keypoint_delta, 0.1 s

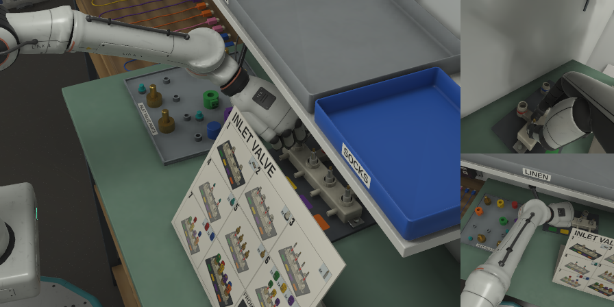R 117 1053 1207, 32 91 28, 74 -5 -67, 0, tips 21 52 176, 23 79 178, 9 64 90, -14 61 79, -31 60 72. Base. Camera 1130, -2 68 74, 100 3 0

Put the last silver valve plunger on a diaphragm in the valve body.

R500500499499500501499500502t500499500i500501500m500500500r500499500l501500500 B500500500
